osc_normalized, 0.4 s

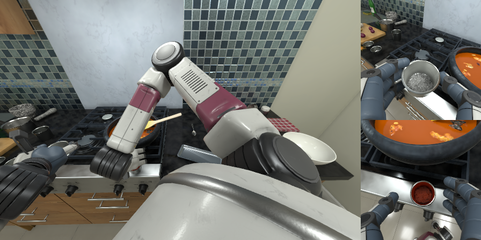R 459 -213 1022, 52 -38 -77, -58 -82 1, 79, tips 0 -49 145, 23 48 146, 0 47 147, -23 47 146. L 594 -54 1144, 86 -31 -40, -34 -94 1, 57, tips 0 38 145, 23 -28 146, 0 -37 147, -23 -32 147. Camera 93 -72 1459, 48 -67 -57, -81 -58 0

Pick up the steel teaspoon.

[0.000, 0.000, 0.000, 0.000, 0.000, 0.000, -0.76, 0.000, -0.104, 0.014, 0.000, 0.244, -0.042, 0.000, 0.122, 0.008, 0.000, 0.232, -0.035, 0.000, 0.000, 0.000, 0.000, 0.000, 0.000, 0.33, 0.000, 0.000, 0.000, 0.000, 0.000, 0.000, 0.000, 0.000, 0.000, 0.000, 0.000, 0.000]
